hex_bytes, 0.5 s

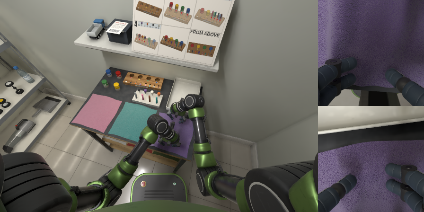R 110 755 385, 3 100 -1, 95 -3 -31, 36, tips 0 -27 145, 12 26 147, -12 26 147. L 55 756 227, -3 100 1, 95 3 -31, 36, tips 0 27 145, 12 -26 147, -12 -26 147. Base. Head 0 57. Camera 787, 0 84 54, 100 0 0

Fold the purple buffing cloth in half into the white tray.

7FD8038AC8007FC814B5C8008008008008008008008008008027FF8AA7FE7FA812B6C800800800800800800800800800800800800800800
